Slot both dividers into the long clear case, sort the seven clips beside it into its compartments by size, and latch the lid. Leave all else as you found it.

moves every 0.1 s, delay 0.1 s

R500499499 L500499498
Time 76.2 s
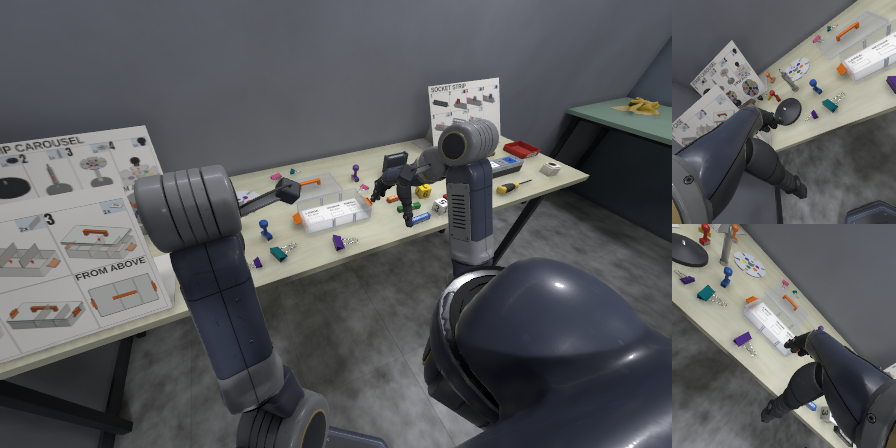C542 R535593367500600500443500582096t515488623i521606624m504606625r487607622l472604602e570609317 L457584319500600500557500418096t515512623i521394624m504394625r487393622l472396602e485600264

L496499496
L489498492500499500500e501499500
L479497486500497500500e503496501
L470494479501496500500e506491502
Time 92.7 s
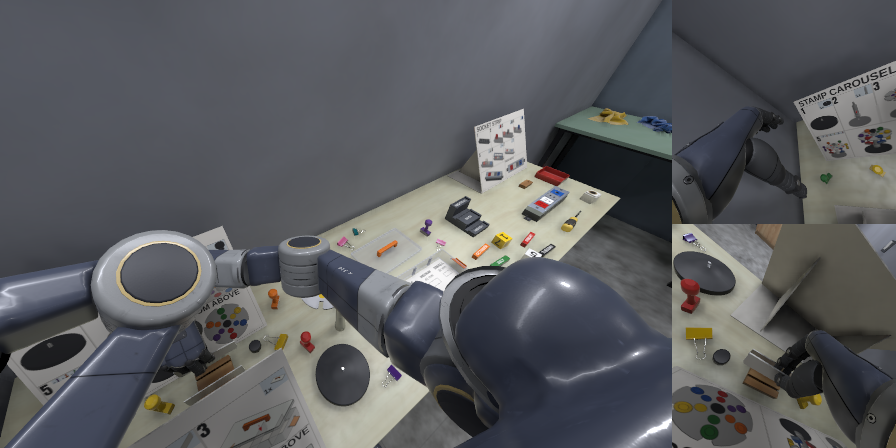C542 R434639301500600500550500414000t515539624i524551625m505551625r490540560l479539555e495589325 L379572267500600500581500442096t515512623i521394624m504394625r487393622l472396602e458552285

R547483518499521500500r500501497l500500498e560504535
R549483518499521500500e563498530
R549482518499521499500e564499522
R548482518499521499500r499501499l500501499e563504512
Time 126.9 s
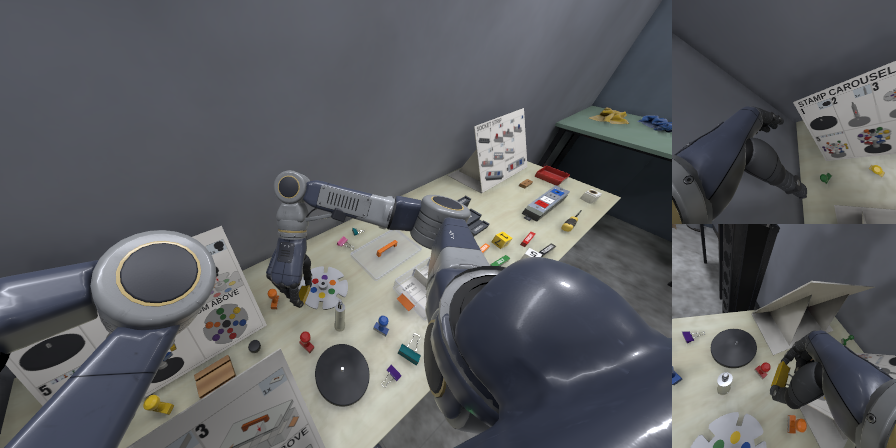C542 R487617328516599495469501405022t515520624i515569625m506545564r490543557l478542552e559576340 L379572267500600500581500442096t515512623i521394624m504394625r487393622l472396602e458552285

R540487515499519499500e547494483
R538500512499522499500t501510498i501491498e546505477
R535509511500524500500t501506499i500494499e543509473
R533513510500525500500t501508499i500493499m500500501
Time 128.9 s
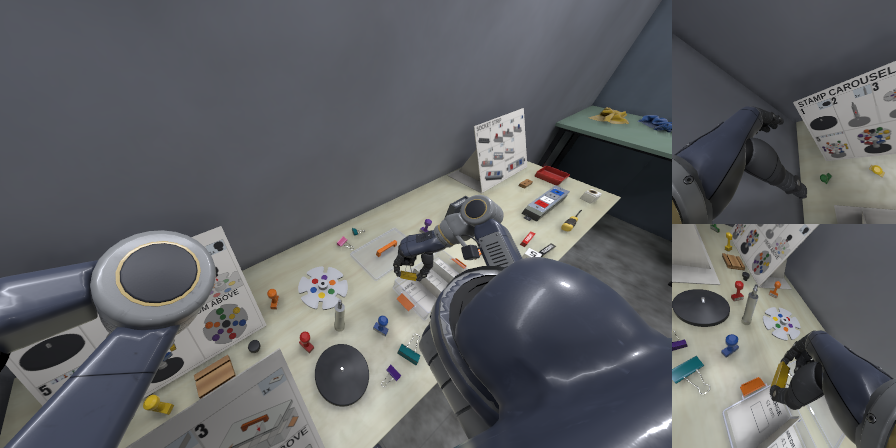C542 R553636350494599485406499535022t515519624i515570625m506544566r490542559l478541554e586617281 L379572267500600500581500442096t515512623i521394624m504394625r487393622l472396602e457552285

R533514508500524499500t500511499i501490498m500500497r500501497e473521494
R533514509500524499500t500512498i501488498l500501498e478516496
R532514508500524499500e480513498
R530514507500522499500e481511500
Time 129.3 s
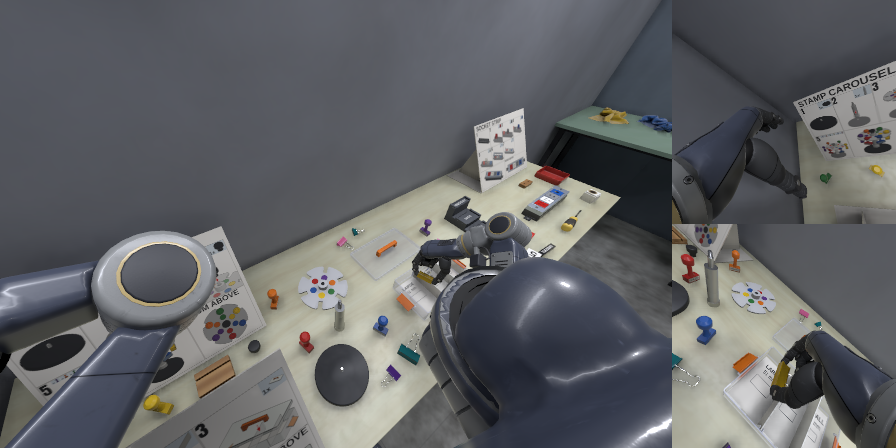C542 R568643354488598487426500567022t515520624i515570625m506544563r490543557l478542551e575625279 L379572268499600500581500442096t515512623i521394624m504394625r487393622l472396602e457552285

R524515506501518499500m500501499e482510502
R515519504501511499500e483509502
R508521502501506499500e483507502
R503522500t501510499i502490498e484506502
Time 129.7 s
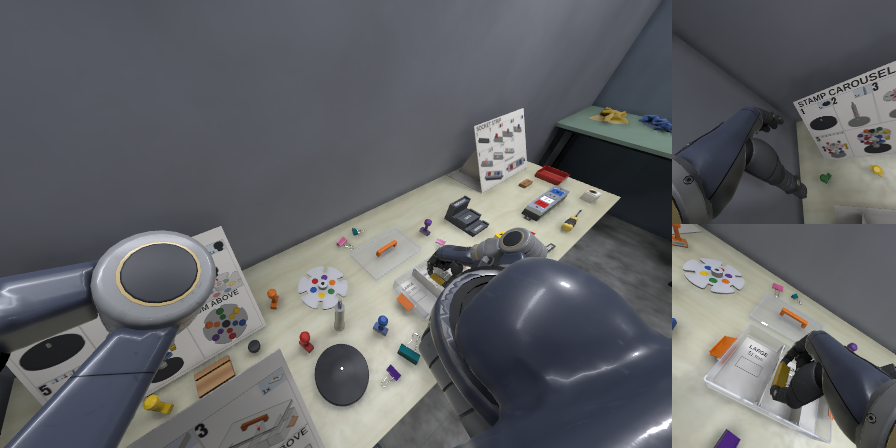C542 R577651356486598490443500582022t514520624i515569626m506545562r490543556l478542551e568629279 L379572268499600500581500442096t515512623i521394624m504394625r487393622l472396602e457552285

R500521499t501506499i501494498m500500501e486505502
R499518499t501505499i501495499m500499502r500500501l501499501e488505503
R500512499t500503500i500497500m500500501l500500501e490503503
R500506499t500501500i500500501m500500499r500500499l500501500e494502503
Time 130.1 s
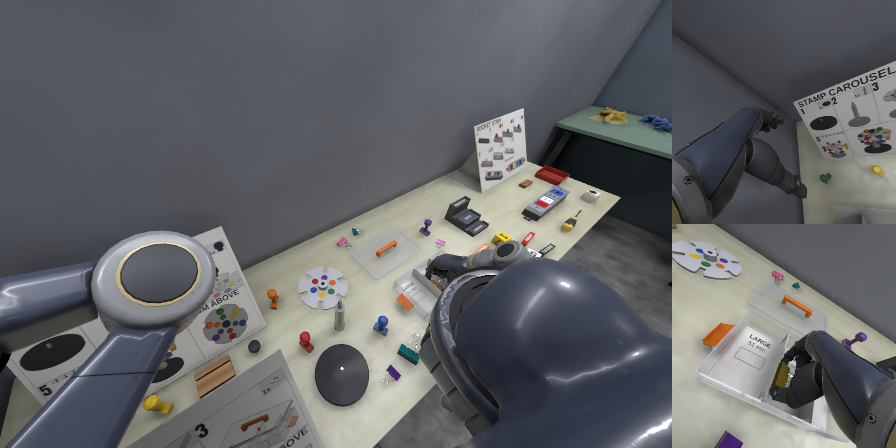C542 R577660357486599490444500583023t515520624i515570625m506545564r490543557l478541551e562631280 L379572267499600500581500442096t515512623i521394624m504394625r487393622l472396602e457552285

R499501499500500500500t500499500i500501500r500500499l500501499e497501502
Rt500498500i500502500
Rt500496500i500503500
Rt500495500i500506500m500499503r500499502l500498502
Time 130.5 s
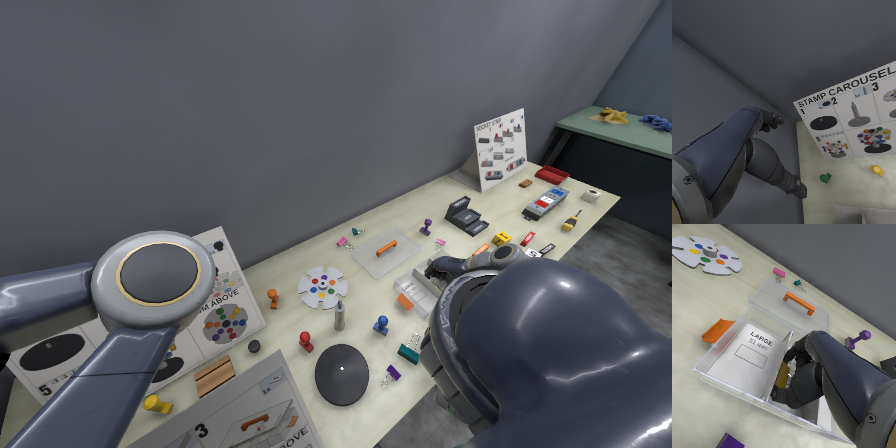C542 R577661357486599490444500583026t515518625i515572626m506545562r490543556l478542551e561631281 L379572267499600500581500442096t515512623i521394624m504394625r487393622l472396602e457552285

Rt500497500m500498507r500497503l500499503
Rt500501500m500498507r500498506l500499504
Rm500499507r500499504l501497504
R500495499m500500505r500500503l501498504
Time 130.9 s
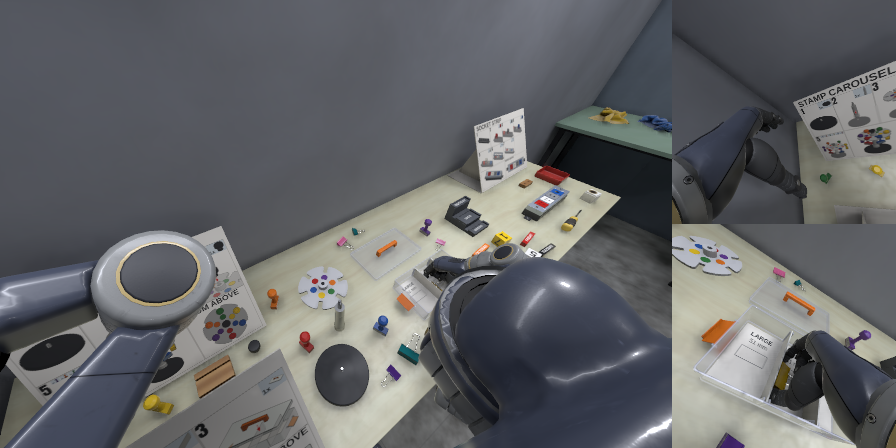C542 R577661357486599490444500583030t515515625i515578626m506543569r490540561l478541554e561631281 L379572268499600500581500442096t515512623i521394624m504394625r487393622l472396602e457552285

R500487499m500501504r500500502l501499504e499499506
R500478499r500500502e500498509
R499472499r500500502
R497468501500503500500r500500502l500500501
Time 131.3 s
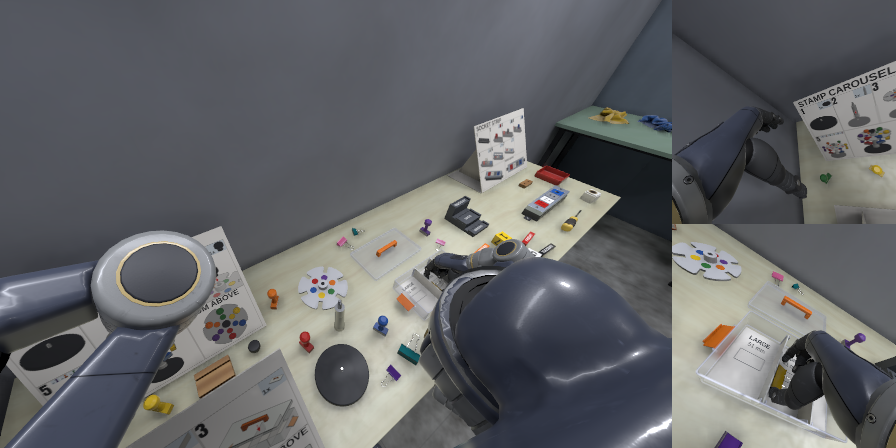C542 R577656357486599490444500583029t515516625i515578626m506544574r490540563l479539558e561631283 L379572268499600500581500442096t515512623i521394624m504394625r487393622l472396602e457552285

R493466503500506500500r500500502
R484466509500510500500t500495500i500504500
R473469517500516500500
R464476524500519500500
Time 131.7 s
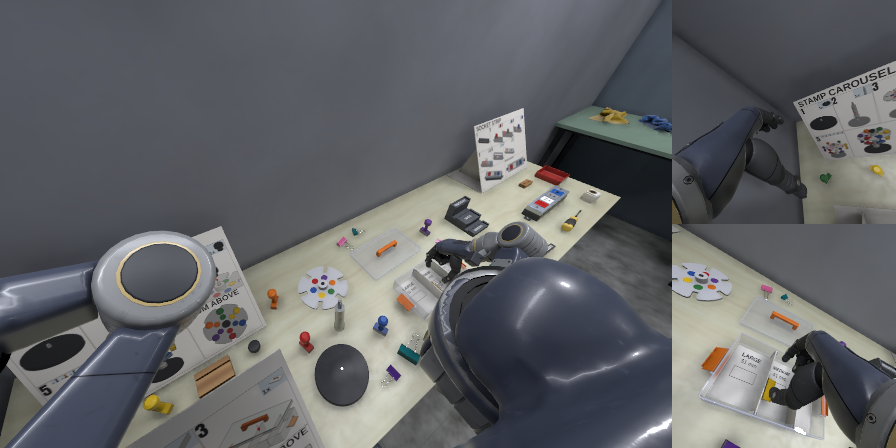C542 R572640360485599492455500589032t515514625i515580626m506544574r490540566l478539559e562630287 L379572268499600500581500442096t515512623i521394624m504394625r487393622l472396602e457552285

R459486527500520500500
R457493528500520500500
R457497528501519501500
R457499528501518501500
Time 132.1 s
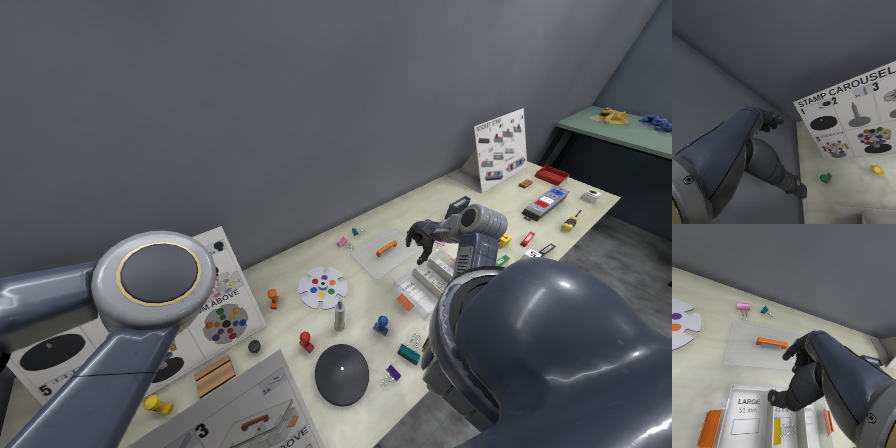C542 R554635373484599496483501598036t515512625i515582626m506544574r490540566l479539559e556630290 L379572268499600500581500442096t515512623i521394624m504394625r487393622l472396602e457552285

R456500529500518500500
R456499529500519500500e495495520
R456499529501519500500e495493523
R457500529501519500500
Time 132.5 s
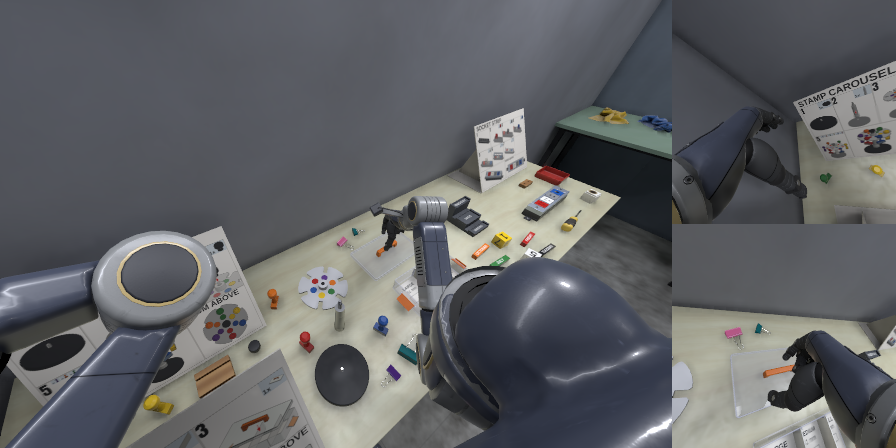C542 R538635384483599500507501600036t515512625i515582626m506544574r490540566l479539559e554629296 L379572267499600500581500442096t515512623i521394624m504394625r487393622l472396602e457552285

R456501528501519500500
R457506527501519500500
R459513527501520500500
R465522523500520500500
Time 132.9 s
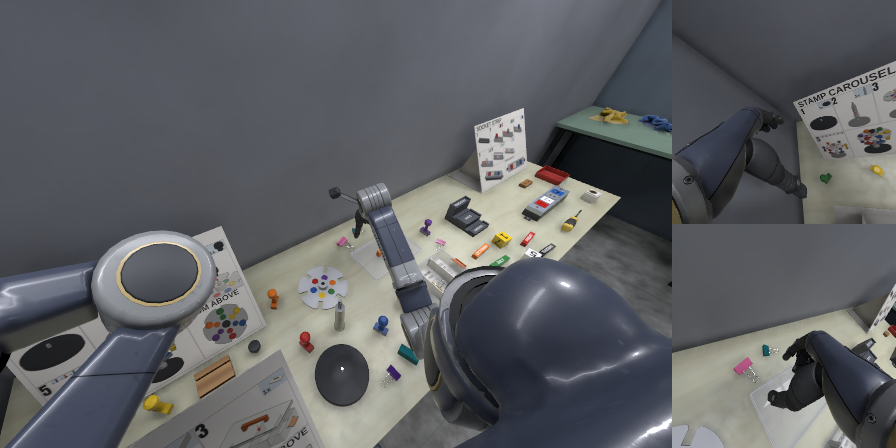C542 R516637399485599506538501592036t515512625i515582626m506544574r490540566l479539559e545623311 L379572267499600500581500442096t515512623i521394624m504394625r487393622l472396602e458552285

R474532516500519500500
R484533509501514500500
R494526503
R499515499501502501500
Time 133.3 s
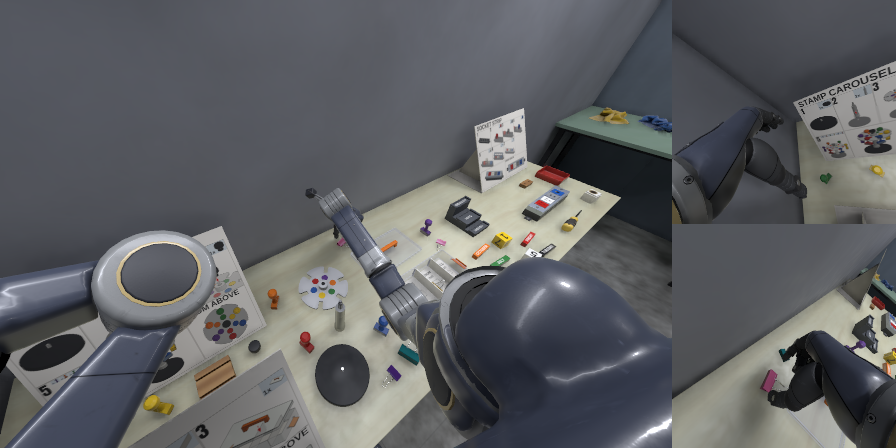C542 R507650406487599509559500581036t515512625i515582626m506544574r490540566l479539559e539621314 L379572267500600500581500442096t515512623i521394624m504394625r487393622l472396602e458552285

R501506498
hold
hold
R500499499
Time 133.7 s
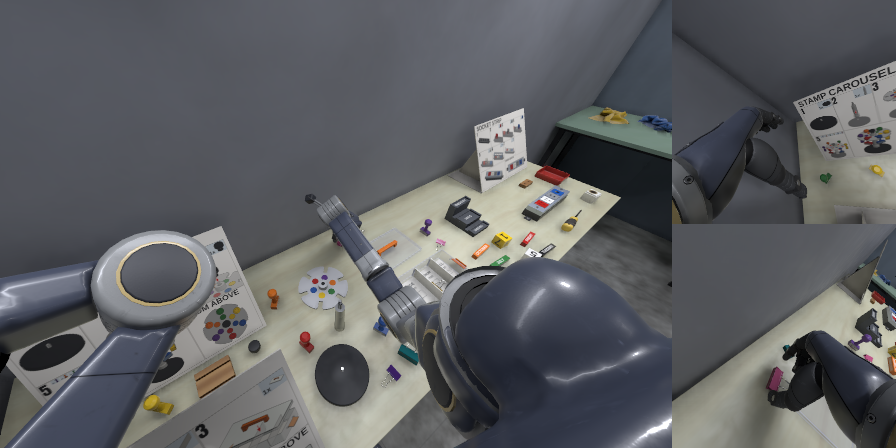C542 R506653406486599510559500580036t515512625i515582626m506544574r490540566l479539559e539621314 L379572267499600500581500442096t515512623i521394624m504394625r487393622l472396602e458552285

R500501499
R500505499500501500500
R501511498e502499501
R501516498500502500500
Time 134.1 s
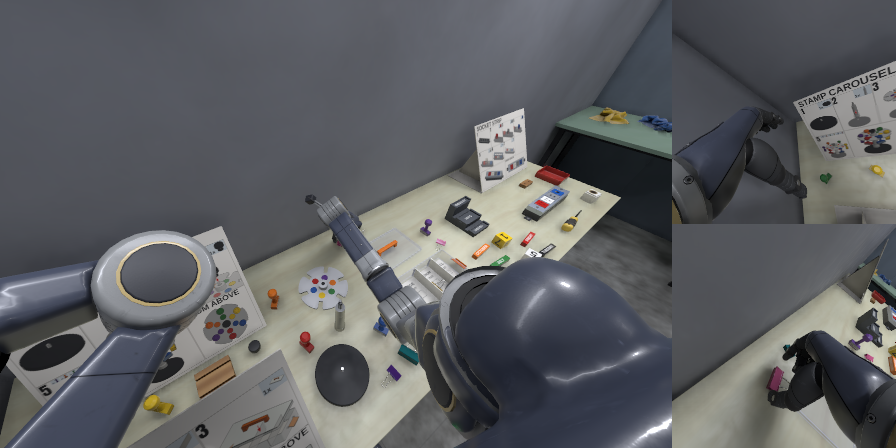C542 R506655406486599510560500580036t515512625i515582626m506544574r490540566l479539559e539621314 L379572267500600500581500442096t515512623i521394624m504394625r487393622l472396602e458552285

R502516499500502500500
R501512499
R500507498500501500500t500506500i500495500
R500503498
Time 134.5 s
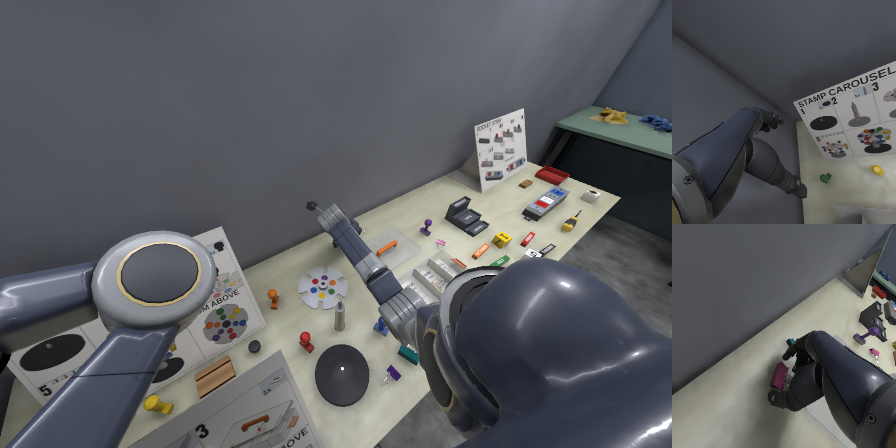C542 R507661406487599510562501579036t515512625i515582626m506544574r490540566l479539559e539622313 L379572267500600500581500442096t515512623i521394624m504394625r487393622l472396602e458552285

R500501499
R500501499t500504500i500494500
Rt500504500i500494500
Rt500504500i500493500
